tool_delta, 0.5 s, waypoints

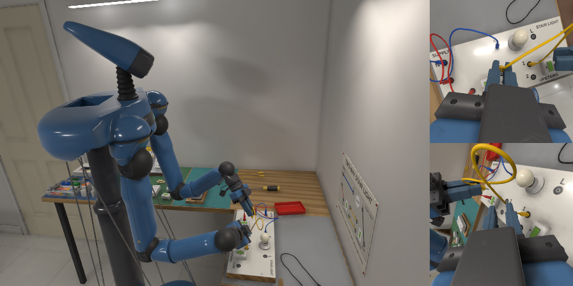R 88 750 904, 39 49 78, 43 65 -63, 19. L 122 743 1019, 45 83 -33, -60 1 -80, 10. Base. Camera 888, -2 36 93, 100 6 0

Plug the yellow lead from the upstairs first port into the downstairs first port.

R505509501543504495500 L485509504508501487490 B500500500
